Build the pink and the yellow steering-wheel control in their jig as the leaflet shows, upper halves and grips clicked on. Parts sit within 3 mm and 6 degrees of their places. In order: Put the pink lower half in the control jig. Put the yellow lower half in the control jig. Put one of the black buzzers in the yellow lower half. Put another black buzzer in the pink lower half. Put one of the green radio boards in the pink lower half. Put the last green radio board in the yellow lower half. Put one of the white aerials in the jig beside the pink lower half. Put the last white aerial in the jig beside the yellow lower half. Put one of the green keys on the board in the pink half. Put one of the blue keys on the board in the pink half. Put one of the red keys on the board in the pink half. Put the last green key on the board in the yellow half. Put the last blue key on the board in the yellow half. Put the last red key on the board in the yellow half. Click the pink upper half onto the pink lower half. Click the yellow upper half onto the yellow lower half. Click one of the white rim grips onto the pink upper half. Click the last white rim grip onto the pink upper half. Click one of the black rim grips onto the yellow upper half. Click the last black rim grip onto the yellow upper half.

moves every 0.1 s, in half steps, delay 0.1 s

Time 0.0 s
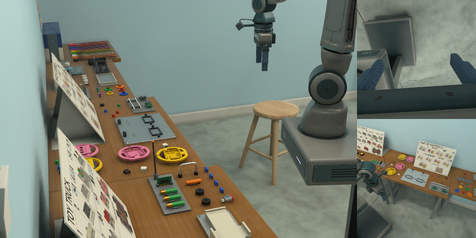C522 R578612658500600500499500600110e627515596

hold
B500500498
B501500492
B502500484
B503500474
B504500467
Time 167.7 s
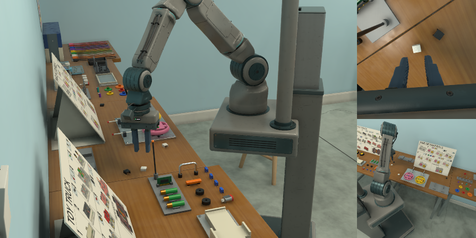C522 R467653567500600500401500517026e505539623

R500540500
R500538500500500500500
R503526501
hold
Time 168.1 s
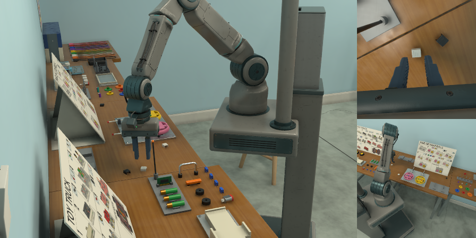C522 R467660567500600500400500510026e502542621

R500502500
hold
R498500501
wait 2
R500506500
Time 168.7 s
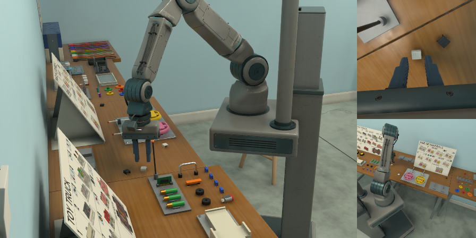C522 R467662567500600500400500510026e502543621

R500512500
R500524500
R501530502
R501528502
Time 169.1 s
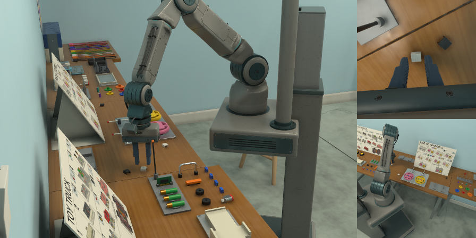C522 R467665568500600500401500510026e501544620

R500518500
hold
hold
hold
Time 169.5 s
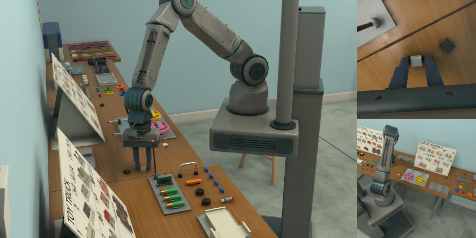C522 R467669568500600500400500510026e499546618

R500500500500500500488
hold
hold
R501500502500500500495
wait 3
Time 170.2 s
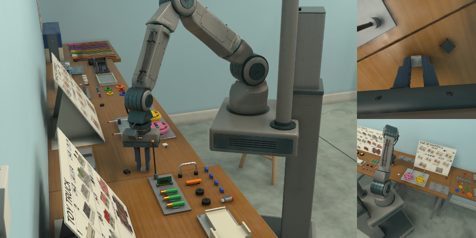C522 R467669568500600500400500510017e499546618

R500490500500500500490
R500480500
R501462506
R503450516500498500500
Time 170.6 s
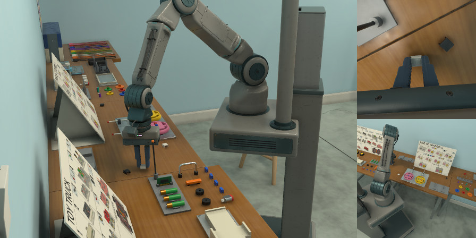C522 R467666568500600500400500510017e500545619

R506448541500492500500
R511460566500488500500
R515478588500484500500
R516492601500482500500
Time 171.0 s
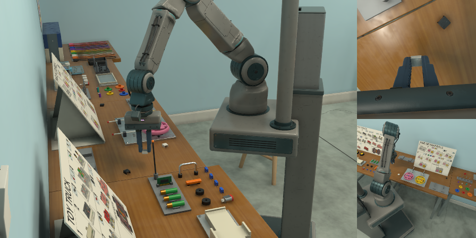C522 R469656578500600500400500504017e505538627

R518498609500480500500
R519498610500480500500
R518500609500480500500
R518500609502482499500
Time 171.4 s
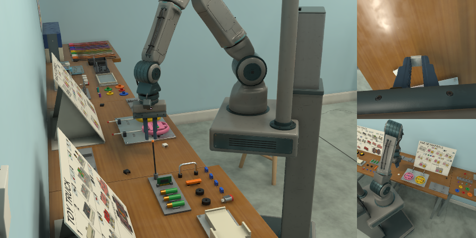C522 R473656600500600499401500489017e511531640

R517500607502482499500
R516500601500482500500
R513502584500484500500
R509506562500488500500
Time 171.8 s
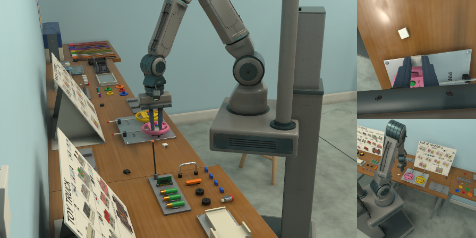C522 R477656622500600499403500476017e517527652

R505510535
R502514514
hold
R500504500
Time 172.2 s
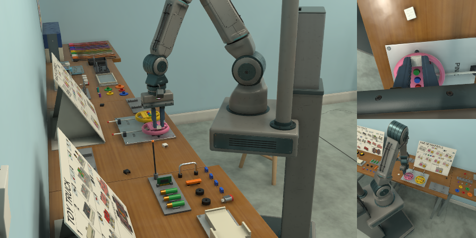C522 R478658628500600500404500473017e518526656

hold
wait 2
R500504500
R498510501
R498512501
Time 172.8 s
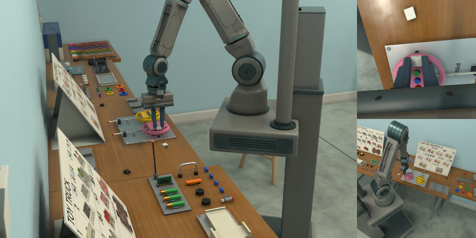C522 R478659628500600500404500473017e517527656

R498512501
R501508502
R501508502
hold
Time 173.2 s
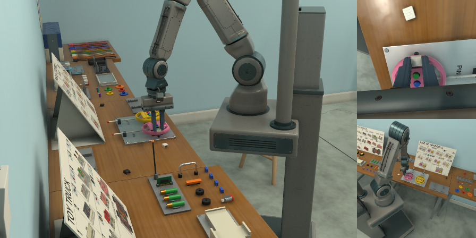C522 R478661628500600500404500473017e515528656

R500502500
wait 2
R500504500
R500510500
R500512500
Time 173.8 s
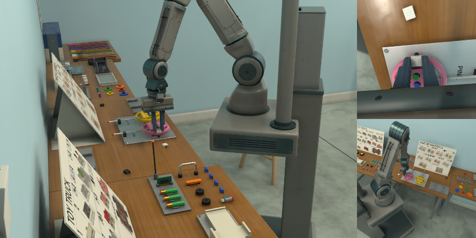C522 R478662628500600500404500473017e515528656

R500514500
hold
R500512500500500500500
R500508500
R500504500
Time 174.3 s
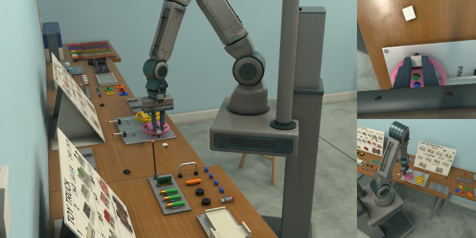C522 R478662628500600500404500473017e514528655

R500502500
R500500500
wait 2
R500500500500500500510
R500500500500500500507
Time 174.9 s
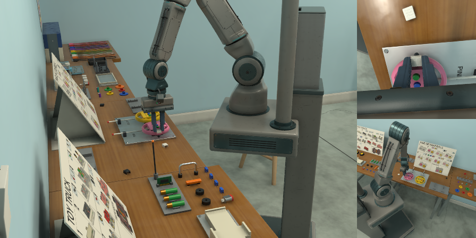C522 R478662628500600500404500473017e514528655

hold
hold
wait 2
R500492500
R500482500
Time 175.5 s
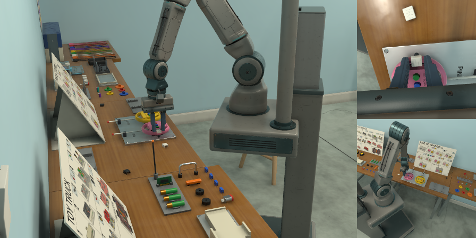C522 R478662628500600500404500473024e514528655

R501474497500506500500
R502474495500514500503
R505482487500530500500
R509492481500546500500
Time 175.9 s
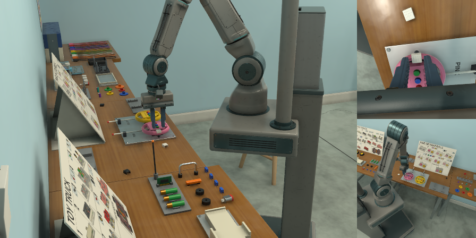C522 R478658628500600500403500477025e518526655

R510500473500560500500
R511500471499570498500
R512500468499572498500
R512500468500572500500
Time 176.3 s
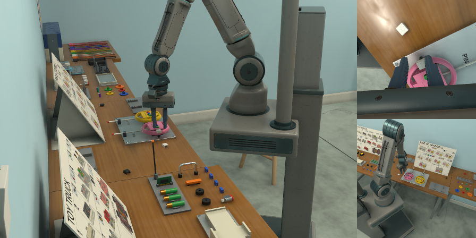C522 R480657623500600500402500518027e520525649

R513502467500572500500
R512504468500572500500
R511512471501568497500
R510522473499560498500
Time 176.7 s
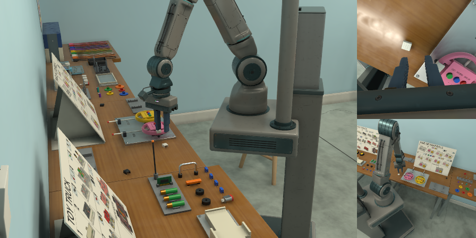C522 R482657616500600500424500565027e522524642

R507526481500544500500
R504520489500528500500
R502510495
R502504499500504500500
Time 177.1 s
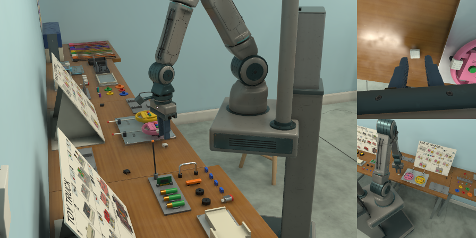C522 R484661612500600500449500586027e519526636

hold
R500500500
hold
R500504500
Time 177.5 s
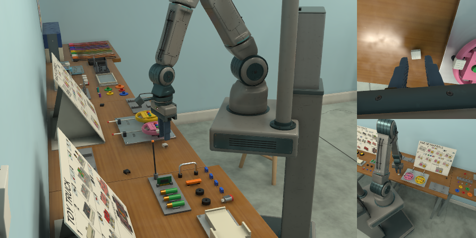C522 R484662611500600500451500587027e519527635

R502512499
R502522499
R500530500
R500526500
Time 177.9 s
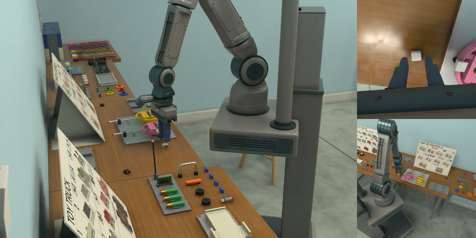C522 R484664611500600500451500587027e517528634

R500518500
hold
R500502500
hold
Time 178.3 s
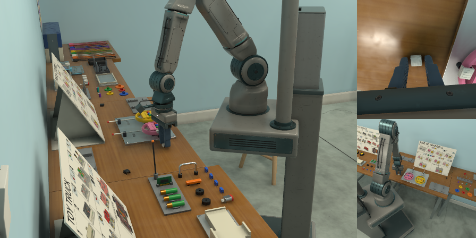C522 R484668611500600500451500587027e514530632

R500500500500500500487
hold
hold
hold
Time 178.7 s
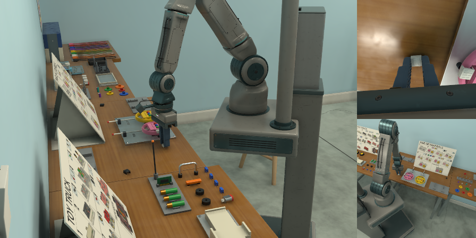C522 R484669611500600500451500587017e514530632

hold
R500500500500500500495
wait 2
R500490500500500500490
R500478500
R500460504500506500500
R496448511500514500500
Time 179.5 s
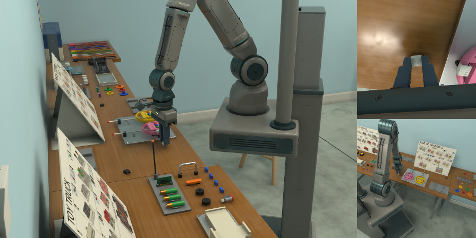C522 R484665611500600500451500587017e515529633

R492450526500530500500
R487462539500548500500
R484480550500564500500
R480492556500572500500
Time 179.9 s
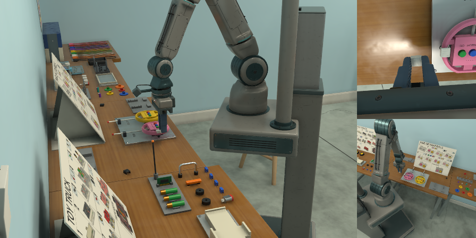C522 R482656617500600500476500597017e524524638

R482500560500576500500
R480500560500576500500
R482500560500576500500
R480500560502576499500
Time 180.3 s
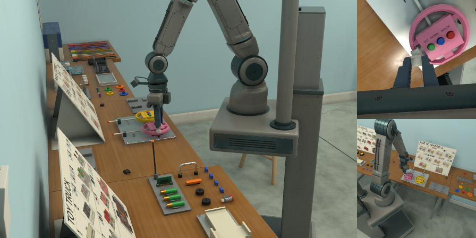C522 R478656629500600500530500595017e524523640

R480500560502576499500
R482500560500576500500
R482500560500576500500
R483500557500572500500
